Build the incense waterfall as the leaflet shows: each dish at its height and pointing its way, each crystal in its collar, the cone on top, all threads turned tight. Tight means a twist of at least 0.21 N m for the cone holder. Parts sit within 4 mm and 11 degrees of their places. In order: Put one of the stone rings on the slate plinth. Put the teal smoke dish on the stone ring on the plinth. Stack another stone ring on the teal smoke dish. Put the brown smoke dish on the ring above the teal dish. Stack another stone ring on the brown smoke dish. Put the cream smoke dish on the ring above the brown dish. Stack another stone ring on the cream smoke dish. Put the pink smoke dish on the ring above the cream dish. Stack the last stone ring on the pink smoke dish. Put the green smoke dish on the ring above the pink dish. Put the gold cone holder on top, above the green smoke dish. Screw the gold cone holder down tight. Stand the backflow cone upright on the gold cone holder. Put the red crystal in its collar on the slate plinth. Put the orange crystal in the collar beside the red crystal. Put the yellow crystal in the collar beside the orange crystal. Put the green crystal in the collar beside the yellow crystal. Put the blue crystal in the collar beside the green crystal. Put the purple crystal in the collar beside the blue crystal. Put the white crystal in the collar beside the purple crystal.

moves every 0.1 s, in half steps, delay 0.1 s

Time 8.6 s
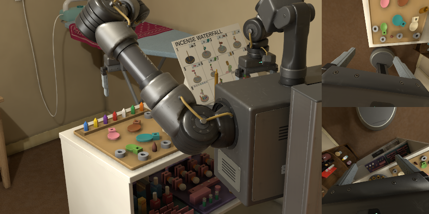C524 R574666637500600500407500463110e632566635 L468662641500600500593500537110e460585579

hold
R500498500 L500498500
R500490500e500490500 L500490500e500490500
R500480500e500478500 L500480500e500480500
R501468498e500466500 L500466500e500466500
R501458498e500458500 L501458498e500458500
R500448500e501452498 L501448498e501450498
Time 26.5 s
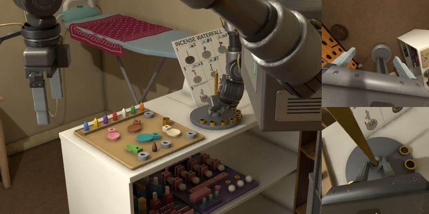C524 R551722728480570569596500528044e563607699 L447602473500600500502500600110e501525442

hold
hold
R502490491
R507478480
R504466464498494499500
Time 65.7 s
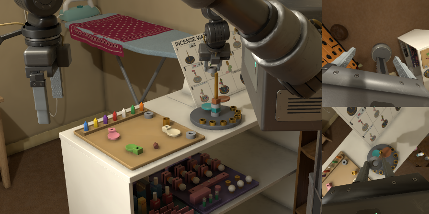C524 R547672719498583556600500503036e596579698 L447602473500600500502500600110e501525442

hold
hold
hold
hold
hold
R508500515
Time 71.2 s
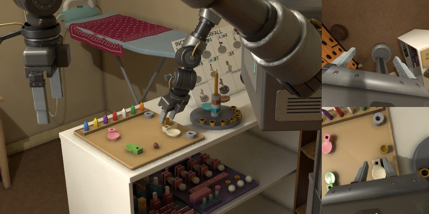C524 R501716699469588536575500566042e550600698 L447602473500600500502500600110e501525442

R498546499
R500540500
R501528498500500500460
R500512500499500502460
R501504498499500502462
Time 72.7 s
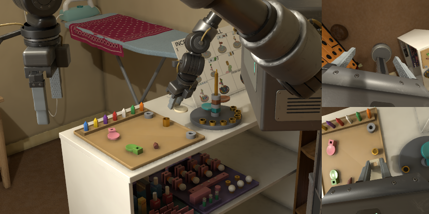C524 R510701704469588535576500565025e568589702 L447602473500600500502500600110e501525442

R604410557500502500500
R604412557
R597420553
R588428548
R564448536e572464464
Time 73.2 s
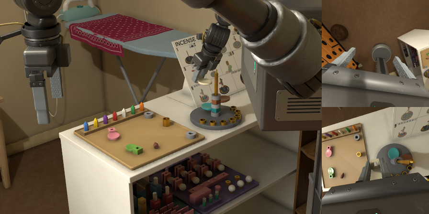C524 R534680717469588536576500565025e602574696 L447602473500600500502500600110e501525442

R545464525
R521482512
hold
R502498501
hold
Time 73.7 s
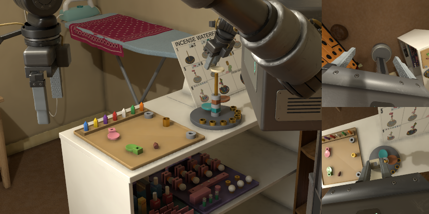C524 R544672723469588536576501565025e612569690 L447602473500600500502500600110e501525442

hold
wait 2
R515502513
R529504525500502500500
R538512530
R530520523500502500500
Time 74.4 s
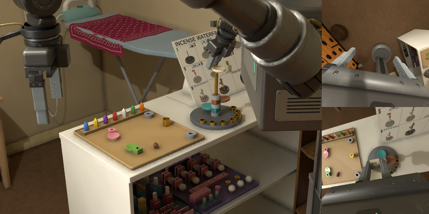C524 R547672725470588536577500564025e613568689 L447602473500600500502500600110e501525442

R520530514
R508536506
R500542500
R498550499e484532513
R501568498e474544518
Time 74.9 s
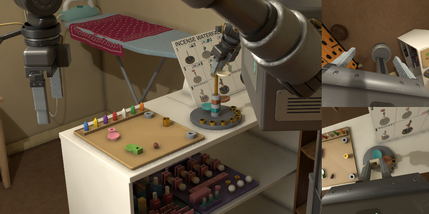C524 R550679728470588536577500564025e613572690 L447602473500600500502500600110e501525442

R500584500e466554521
R500584500
R500574500
R500552497
R501534498
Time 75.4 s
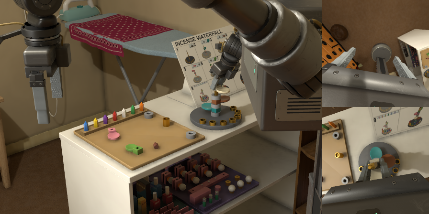C524 R551697728470588536577500564025e605582695 L447602473500600500502500600110e501525442

R501516498
hold
hold
hold
hold
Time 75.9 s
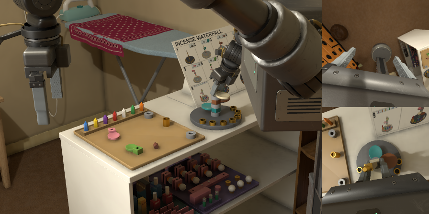C524 R551701728470588536577500564025e602584696 L447602473500600500502500600110e501525442

R500504500500500500515
hold
hold
hold
R505488494
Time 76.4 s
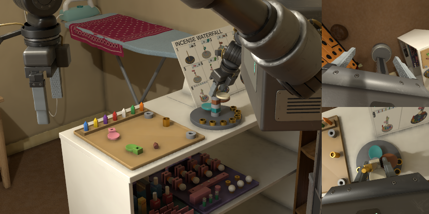C524 R551702728470588536577500564040e602585696 L447602473500600500502500600110e501525442

R510472488
R512462476500504500500
R508462465500508500500e537482484
R497474442502520501505
R482488414503534503500
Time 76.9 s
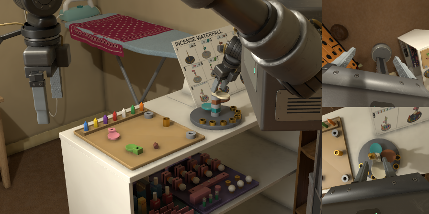C524 R553695723471588537579500561040e607581694 L447602473500600500502500600110e501525442

R466506401504544501510e435520527
R456520410504544501500e385526539
R451532425504542501500e343532546
R449538436504540501500e310540536
R449542446504538501500e291554517
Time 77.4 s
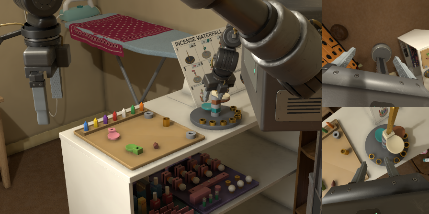C524 R544698703484586548595500532050e591585699 L447602473500600500502500600110e501525442

R449544452506538500500e290570497
R445544456506538500503e303582472
R443552449506540500500e316596448
R435558447506542500500
R445550456505534497500
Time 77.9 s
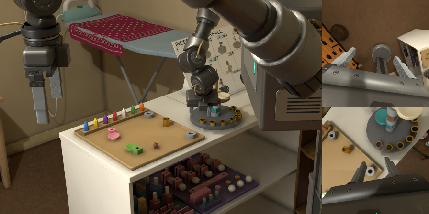C524 R531709691498584554600501502053e547601698 L447602473500600500502500600110e501525442

R462534470504524498500e412544449
R482516484
hold
hold
hold
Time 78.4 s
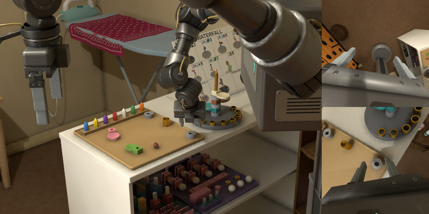C524 R524715686506583555599501488053e527611688 L447602473500600500502500600110e501525442

R500502500
hold
hold
hold
hold
R500514500
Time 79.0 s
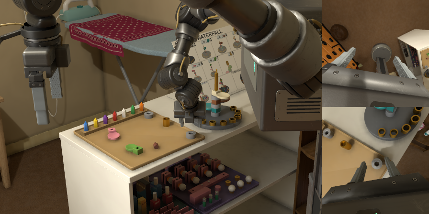C524 R524715686506583555599500488053e527611688 L447602473500600500502500600110e501525442

R498528499
R498542499
R497544500
R499538502
R498528499500500500460
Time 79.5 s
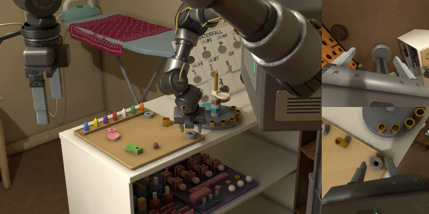C524 R524722686506583556599500488053e526615686 L447602473500600500502500600110e501525442

R501514498500500500460
R500506500500500500460
R500500500500500500460
R500500500498500499490
R500500500498500499490
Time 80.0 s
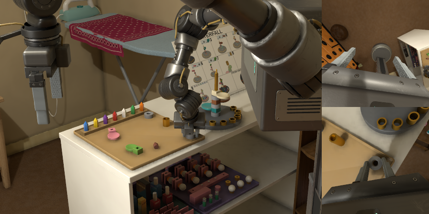C524 R524726686506583556599500488036e526617684 L447602473500600500502500600110e501525442

R500496500500500500490
R500478500
R502454501
R508420515500502500500e519446530
R517398530500504500500
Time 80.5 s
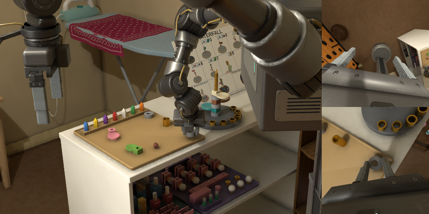C524 R524722686506583555599500488036e526615686 L447602473500600500502500600110e501525442

R530386551500508500500
R541390566501508498500
R549396581501508498500
R553400586501508498500
R556402589500508500500
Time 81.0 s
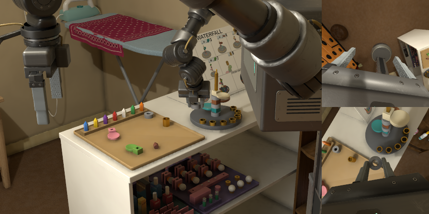C524 R531697698509583555599500484036e545597698 L447602473500600500502500600110e501525442

R557404588502508501500
R553414579502508501500
R547426571e607464494
R534446555501504498500e570468494
R522462539e542474494
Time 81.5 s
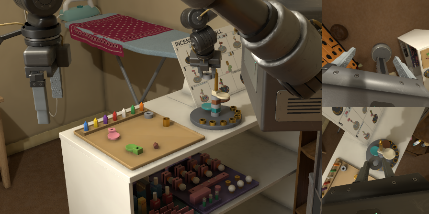C524 R543676716512583554597500477036e578586701 L447602473500600500502500600110e501525442

R509482518e514484499
R504492508e504486498
hold
hold
hold
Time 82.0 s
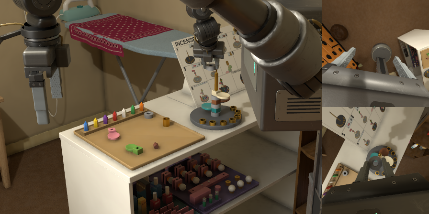C524 R546671722513583554597500477036e584581701 L447602473500600500502500600110e501525442

Re494494500
hold
hold
hold
hold
hold
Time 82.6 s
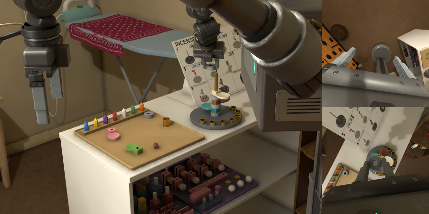C524 R546671722513583554597500477036e583580701 L447602473500600500502500600110e501525442

R512500513
R523504525e524476494
R532510533
R529518530
R517524520
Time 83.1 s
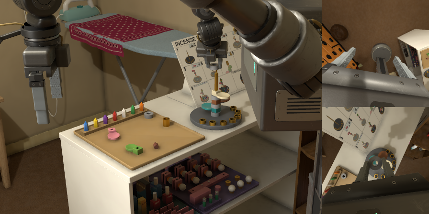C524 R550673726514583554597499477036e586577700 L447602473500600500502500600110e501525442

R506530508
R500534500
R500540497
R498554499
R500568500
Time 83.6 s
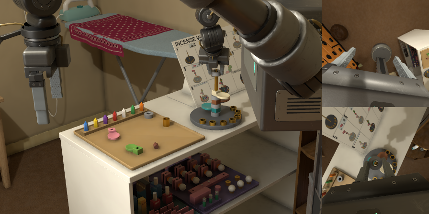C524 R551681728513583554597500477036e585578700 L447602473500600500502500600110e501525442

R500572500
R500562500
R500546497
R500530497
hold
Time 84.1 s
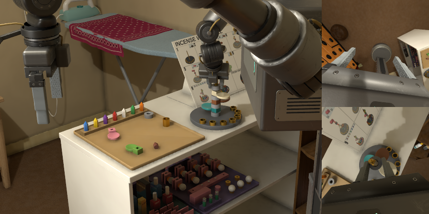C524 R551695728513583554597500477036e576584702 L447602473500600500502500600110e501525442

R500504500
hold
hold
R500504500500500500517
hold
R502502501
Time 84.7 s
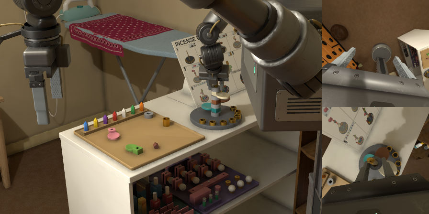C524 R551696728513583554597500477041e575585702 L447602473500600500502500600110e501525442

hold
R500494497
R498480487
R488466477500496500500
R457464464497480500500
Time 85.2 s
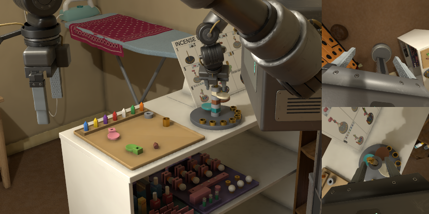C524 R551695727513583554597500477053e575584702 L447602473500600500502500600110e501525442

R417476456494460500497
R383498459494438500500
R364520463493426499497
R358532466493420499500
R355536466491418498500
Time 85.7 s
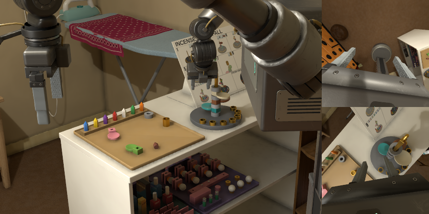C524 R532692718494585552599499511048e574585702 L447602473500600500502500600110e501525442

R357534465491418498500
R356534462493418496496
R358532461494418498500
R358534461494416498500e431536491
R361534460494416495500
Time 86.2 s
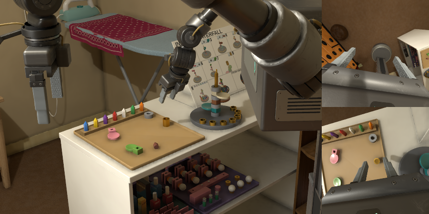C524 R499700710468589534572499570044e562592701 L447602473500600500502500600110e501525442

R361534463495416493496
R365534461498418493500
R368532461498420493500
R379528463500426494500
R395524469500436494500
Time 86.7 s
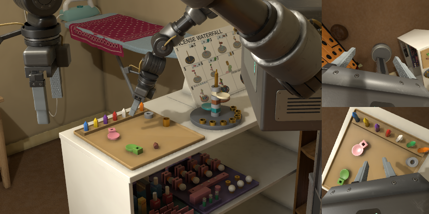C524 R463709700460592502506500600040e535604693 L447602473500600500502500600110e501525442

R423520477501452496500
R448512484501468498497
R475506492501484498497
R491502498
R498500499500498500500
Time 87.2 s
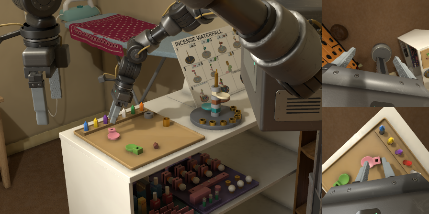C524 R449713696464593491476500597037e522609685 L447602473500600500502500600110e501525442

hold
R500500500
hold
hold
hold
R502514501
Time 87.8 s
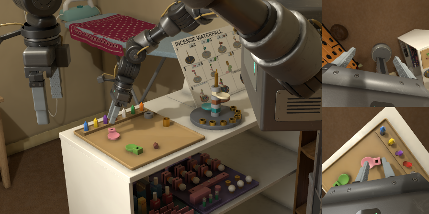C524 R449713696464593490475501597037e521609685 L447602473500600500502500600110e501525442

R500528500
R500544500
R498546499500502500500
R500538500
R500526500502502501463
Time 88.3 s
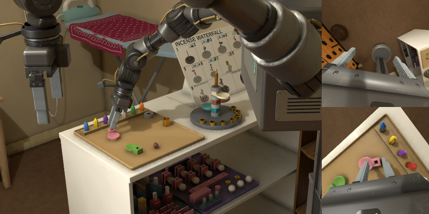C524 R449720696464593490475501597037e519615681 L447602473500600500502500600110e501525442

R500512500502500501500
hold
hold
hold
hold
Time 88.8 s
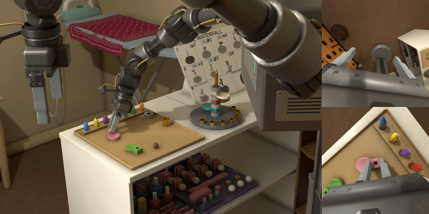C524 R449723696463593491476500597025e518618679 L447602473500600500502500600110e501525442

R503498500
R507480501500502500500
R515460504500504500500
R539444512500512500500
R571440521498522499500
R602438529498530499500e605430571
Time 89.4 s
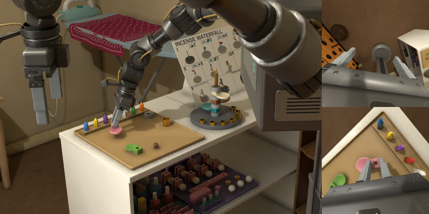C524 R453716697463593493481499598025e523612685 L447602473500600500502500600110e501525442

R616434533499536502500e617428566
R626434534500542500500
R628434535498544499500
R628436535498546499500
R631436537498546499500
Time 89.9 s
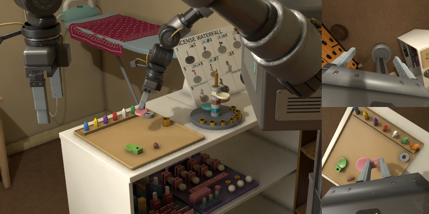C524 R481701705463593505513500599025e550596699 L447602473500600500502500600110e501525442

R629436536500548500500
R631436537500548500500
R629436536500546500500e621450493
R631436537498546499500
R629436533497544500500
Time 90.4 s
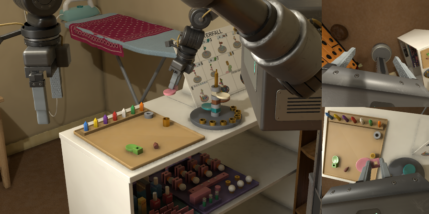C524 R511686714467593519549500587025e579582701 L447602473500600500502500600110e501525442

R629436533500542500500
R620440528500536500500e602454463
R607446525500532500500e590460461
R578460519500524500500e566474469
R555474513500514500500
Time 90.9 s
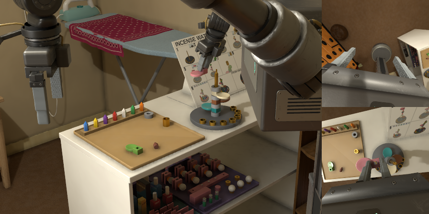C524 R539672721474593527573500568025e605571694 L447602473500600500502500600110e501525442

R525488508500506500500
hold
hold
R500498500
R501498498
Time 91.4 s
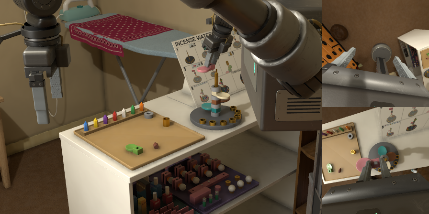C524 R544669722476593529576500565025e611569691 L447602473500600500502500600110e501525442

hold
hold
hold
hold
R515500513500502500500
R530504523
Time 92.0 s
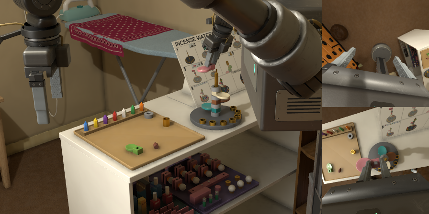C524 R544669722475593529576500565025e611569691 L447602473500600500502500600110e501525442

R538512530
R532522524
R518530516500502500500
R508536506
R500544500
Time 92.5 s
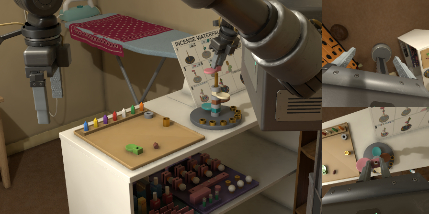C524 R551674728476593529577500563025e613569690 L447602473500600500502500600110e501525442

R498550499
R501558498e481530513
R501562498e477534515
R501552498e482530511
R500536497
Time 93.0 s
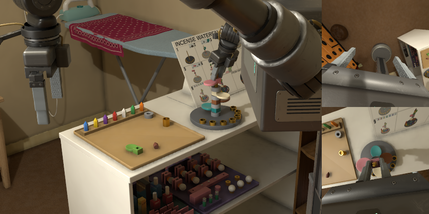C524 R551687728476593529577500563025e609576693 L447602473500600500502500600110e501525442

R500516497
R501506498
R501504498
hold
hold
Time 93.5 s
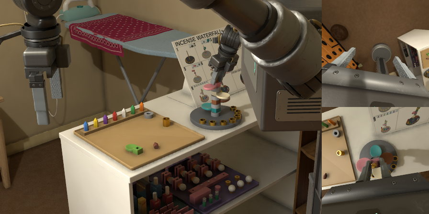C524 R551690728476592530577500563025e607578694 L447602473500600500502500600110e501525442

R501504498498500499513
hold
hold
hold
hold
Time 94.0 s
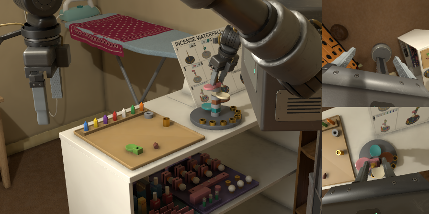C524 R551690727476593529577500563037e607578694 L447602473500600500502500600110e501525442

hold
R501492496
R506472490
R494456498502504501503
R466450516503510503503
R431462538505518504500
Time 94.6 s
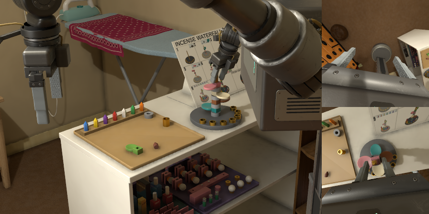C524 R551686727476593529578500563041e609576693 L447602473500600500502500600110e501525442

R401482558505522504500e422526533
R381498567506526502504e398538537
R372504562506528502500e381546538
R369504543507528504503
R366502522507528504500
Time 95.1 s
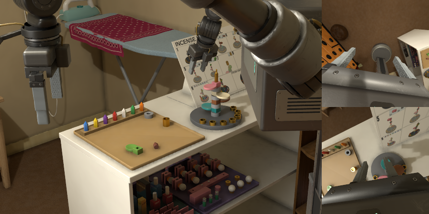C524 R529682739480591537588500548045e591581699 L447602473500600500502500600110e501525441

R367502500509528502500
R368504480509530502500
R372520468509530502504
R382542463512532502500
R404572468512532502500
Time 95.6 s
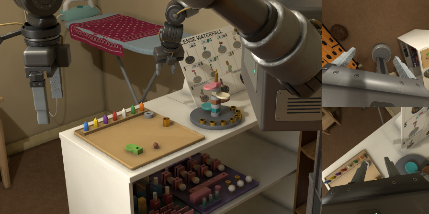C524 R499683739487588546596500526052e560589701 L447602473500600500502500600110e501525442

R433600474510534501500
R463616485508530499500e383576446
R485616493508526499500e410578445
R498596499507518501500e439568454
R504570501504514501500
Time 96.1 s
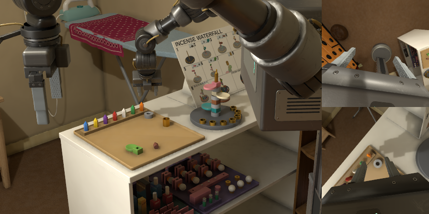C524 R483705733500584554600499502052e529605690 L447602473500600500502500600110e501525442

R504538501
R503518500
hold
hold
hold
